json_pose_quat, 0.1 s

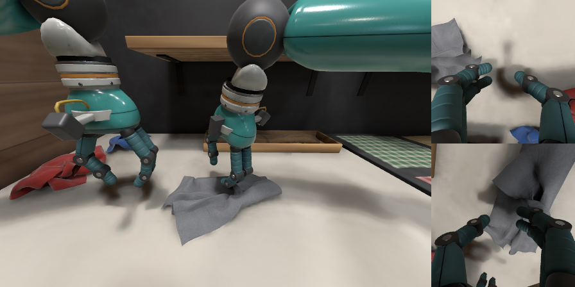R 463 -13 62, 22 16 -96, -79 -55 -27, 40, tips 0 -29 145, 12 28 146, -12 28 147. L 407 160 85, 1 0 -100, -10 99 0, 34, tips 0 26 145, 12 -25 146, -12 -25 146. Base. Head 0 25. Camera 200 0 246, 91 0 -42, 0 -100 0
{"right": {"position": [0.463, -0.013, 0.062], "rotation": [0.123, -0.878, 0.459, -0.064], "gripper": 0.040, "thumb": [0.000, -0.029, 0.145], "index": [0.012, 0.028, 0.146], "middle": [-0.012, 0.028, 0.147]}, "left": {"position": [0.407, 0.160, 0.085], "rotation": [0.004, -0.050, 0.999, 0.000], "gripper": 0.034, "thumb": [0.000, 0.026, 0.145], "index": [0.012, -0.025, 0.146], "middle": [-0.012, -0.025, 0.146]}, "base": [0.000, 0.000, 0.000], "head": [-0.001, 0.438]}

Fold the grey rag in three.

{"right": {"position": [0.462, -0.018, 0.068], "rotation": [0.110, -0.882, 0.456, -0.056], "index": [0.012, 0.029, 0.146], "middle": [-0.012, 0.029, 0.147]}, "left": {"position": [0.403, 0.149, 0.082], "rotation": [0.004, -0.116, 0.993, 0.000], "gripper": 0.035, "thumb": [0.000, 0.027, 0.145], "middle": [-0.012, -0.026, 0.146]}}
